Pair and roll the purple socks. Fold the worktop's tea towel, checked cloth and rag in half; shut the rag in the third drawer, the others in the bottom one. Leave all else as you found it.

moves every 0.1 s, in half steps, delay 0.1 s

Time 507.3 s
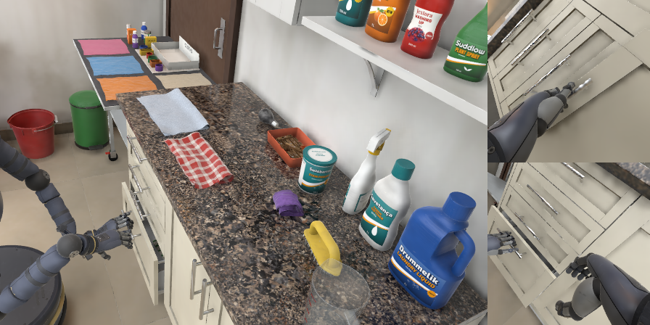C534 R417777497522594526562466570057t515511624i521583625m504583625r487583621l472585609e338788437 L407834573577551539455586477000t564404580i524418605m505416611r487420606l464386595e311778586

L458500478497500503500
L454500477497500503500
L451500474499500504500e478504513
L449500474499500504500
L447500473497500505500
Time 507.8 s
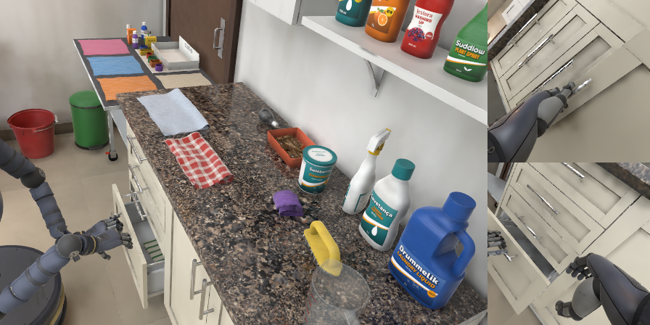C534 R417777497522594526562466570057t515511624i521583625m504583625r487583621l472585609e338788437 L396834567574555538451583475000t564404580i523418605m505416611r487420606l464386595e304779590

L445500471497500505500
L443500470497500503500
L440500467499500504500
L436500466499500506500e472508504
L434500466497500505500
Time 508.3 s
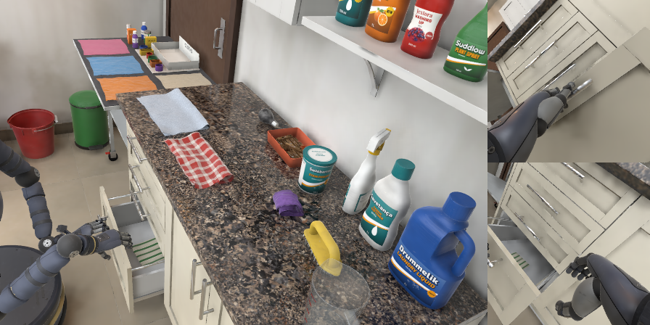C534 R417777497522594526562466570057t515511624i521583625m504583625r487583621l472585609e338788437 L381834559571560536446580473000t564404580i523418605m505416611r486420606l464386595e296782592

L438500467497500505500
L458500478
hold
hold
hold
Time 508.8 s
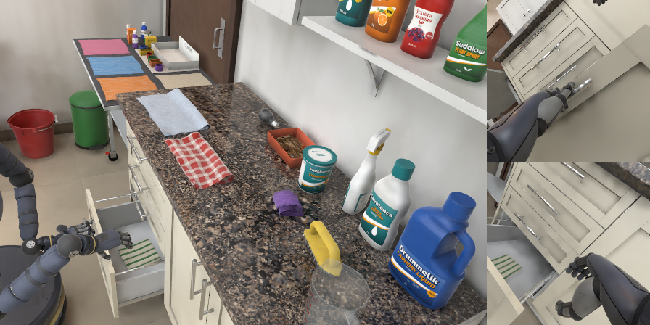C534 R417777497522594526562466570057t515511624i521583625m504583625r487583621l472585609e338788437 L371834554569563535444578471000t564404580i523420605m505416611r487421606l464386595e292783592

hold
L487500493500500502500
L475500486497500503500
L469500484497500505500
L465498482497500505500
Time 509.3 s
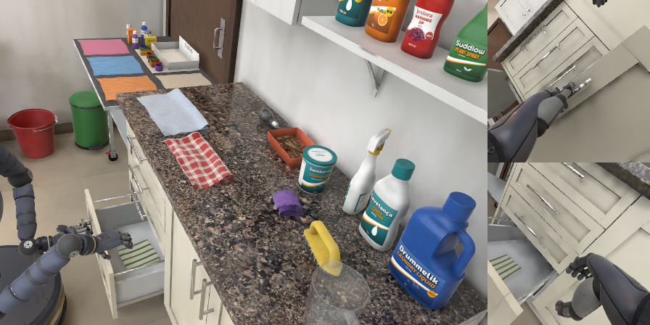C534 R417777497522594526562466570057t515511624i521583625m504583625r487583621l472585609e338788437 L368834552568565535443576470000t564404580i523419605m505416611r487420606l464386595e291783592

L465498482499500506500e490502500
L465498482499500504500
L467498484497500503500
L467498482497500503500
L465498482499500504500
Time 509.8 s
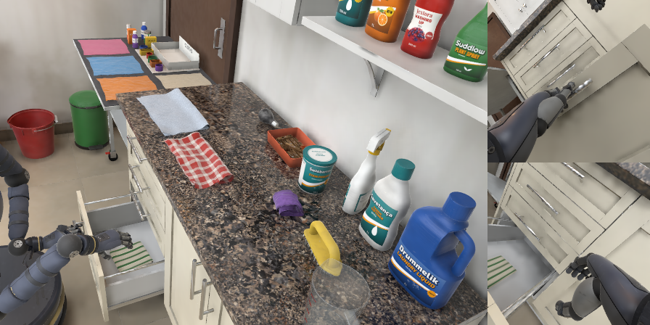C534 R417777497522594526562466570057t515511624i521583625m504583625r487583621l472585609e338788437 L359834548564569533438572468000t564404580i523419605m505416611r487420606l464386595e286784592

L467500482499500504500
L478500489
hold
hold
hold
L493498496500500502500
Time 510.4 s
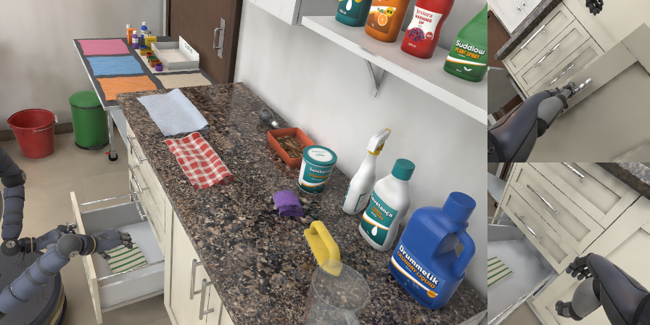C534 R417777497522594526562466570057t515511624i521583625m504583625r487583621l472585609e338788437 L354834545563571532437571468000t564404580i523419605m505416611r487421606l464386595e284785591

L487498493497500503500
L483498492497500503500
L481498492
L482498490500500502500e499502498
L483498492499500504500
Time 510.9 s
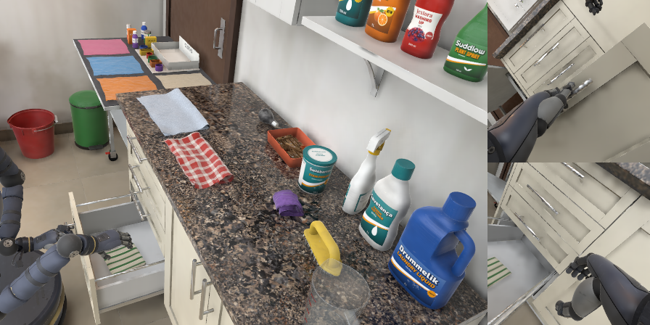C534 R417777497522594526562466570057t515511624i521583625m504583625r487583621l472585609e338788437 L351834544561573531435568467000t564404580i523419605m505416611r487421606l464386595e282785591

L489498495
L495500497
hold
hold
L493500496500500500500
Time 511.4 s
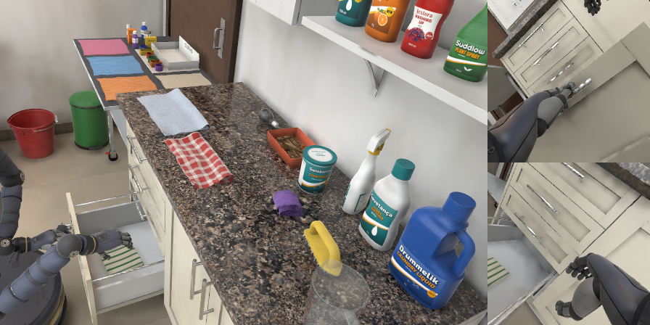C534 R417777497522594526562466570057t515511624i521583625m504583625r487583621l472585609e338788437 L349834543560574531434567466000t564404580i523419605m505416611r487421606l464386595e282785591

L487498493500500502500
L483498492498500501500
L483498492498500501500
L483498492499500504500
L485500492
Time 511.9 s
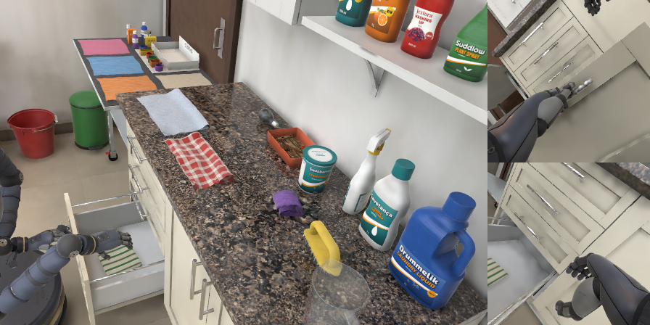C534 R417777497522594526562466570057t515511624i521583625m504583625r487583621l472585609e338788437 L347834541558576529432565465000t564404580i523419605m505416611r487420606l464386595e280785591

L489500493
hold
hold
hold
L493498496500500502500
L487498493
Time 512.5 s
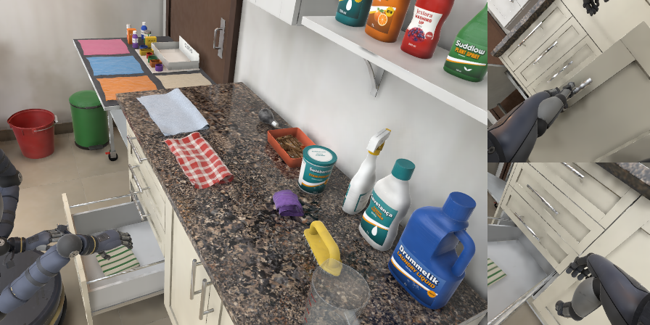C534 R417777497522594526562466570057t515511624i521583625m504583625r487583621l472585609e338788437 L345834541557577529432564465000t564404580i523419605m505416611r487421606l464386595e280785591

L485498492498500501500
L485498492498500501500
L485498492
L485500492500500502500
L489500493
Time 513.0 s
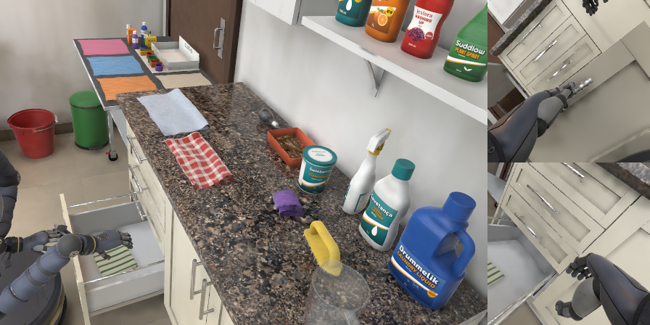C534 R417777497522594526562466570057t515511624i521583625m504583625r487583621l472585609e338788437 L342833539555579528430562464000t564404580i524419605m505416611r487421606l464386595e278786591

hold
hold
hold
L506498501505500489500
L511500505511500478500e490506483
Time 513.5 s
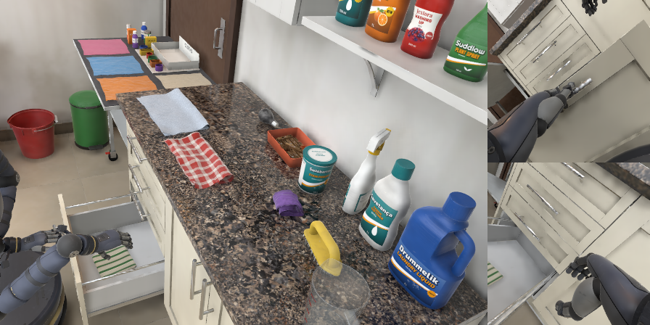C534 R417777497522594526562466570057t515511624i521583625m504583625r487583621l472585609e338788437 L341834539556577529431563465000t564404580i523419605m505416611r487421606l464386595e277786590

L513500507511500478500e482508479
L509498506508500483500e485506484
L507494504505500487500e490504491
L503490503504500493500e489502495
L503480503503500497500
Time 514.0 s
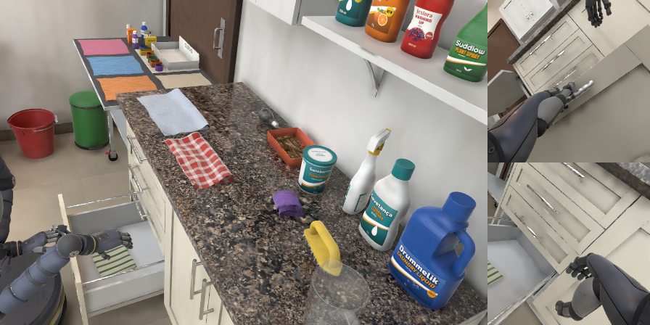C534 R417777497522594526562466570057t515511624i521583625m504583625r487583621l472585609e338788437 L344832540567566534441575469000t564404580i523420605m505416611r487421606l464386595e274787587

L501472502503500497500
L502466500
L500464500
L500476500
hold
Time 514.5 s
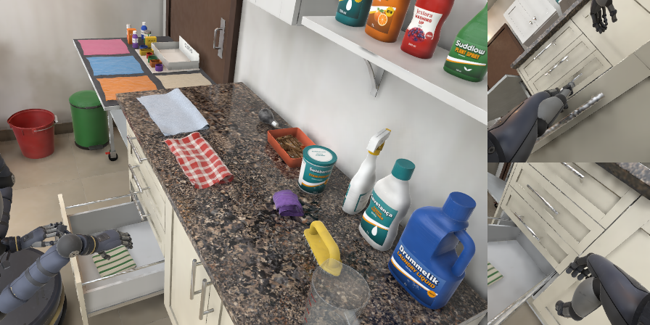C534 R417777497522594526562466570057t515511624i521583625m504583625r487583621l472585609e338788437 L344824540568565535442576470000t564404580i523420605m505416611r487421606l464386595e273786589

hold
hold
R500498500 L500498500
R500492500e498492500 L500492500e504492501
R500484500e498484500 L500486502e504484501
R500478500e498476500 L500478500e502476499
